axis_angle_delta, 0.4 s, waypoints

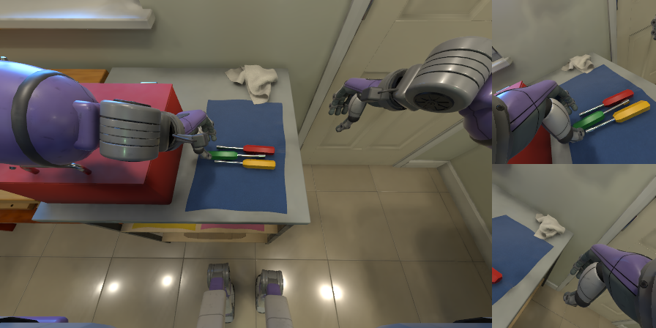R 464 -227 958, -1 10 -99, 100 2 -1, 38, tips 15 20 124, 21 73 126, 4 73 125, -12 74 122. L 402 89 930, -2 -21 -98, -100 4 1, 38, tips 15 -20 124, 21 -73 125, 4 -73 125, -12 -73 122. Base. Head 0 62. Camera 150 -1 1315, 46 0 -89, 0 -100 0

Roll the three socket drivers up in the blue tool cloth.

right position: -0.5 0.1 0.3; rotation: -0.19 -0.98 -0.04 0.4; gripper: 3.8; thumb: 0.0 0.0 0.0; index: 0.0 0.0 0.0; middle: 0.0 0.0 0.0; ring: 0.0 0.0 0.0
left position: -0.5 0.1 0.2; rotation: -0.15 -0.99 0.04 0.4; gripper: 3.8; thumb: 0.0 0.0 0.0; index: 0.0 0.0 0.0; ring: 0.0 0.1 0.0
base: -8.3 1.4 -0.9
